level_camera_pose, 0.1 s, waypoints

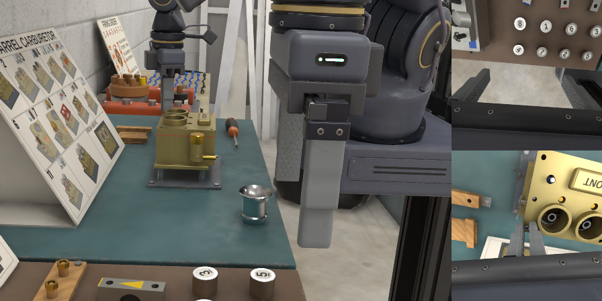R -113 226 1025, 0 100 0, 31 0 -95, 7. L 62 139 351, 0 100 0, -3 0 100, 110. Base. Camera 1128, 1 30 96, 100 -5 0
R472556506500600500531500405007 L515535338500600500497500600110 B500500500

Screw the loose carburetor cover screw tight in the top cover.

R472556506500600500533500406010 L516535338500600500497500600110
